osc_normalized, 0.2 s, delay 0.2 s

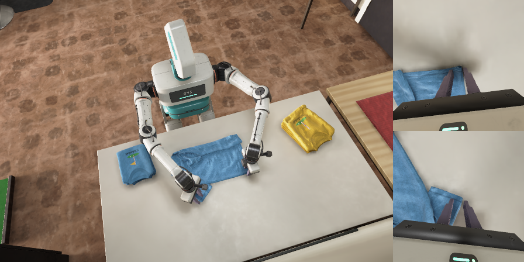R 670 -91 17, 14 18 -97, 79 -61 1, 32. L 595 208 16, 0 0 -100, 100 1 0, 32. Base. Camera 1013 -99 1344, -49 7 -87, 26 96 -7

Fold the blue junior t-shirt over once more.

[-0.012, 0.005, -0.002, 0.000, 0.000, 0.000, 0.71, -0.015, 0.003, -0.002, 0.000, 0.000, 0.000, 0.70, 0.000, 0.000, 0.000]
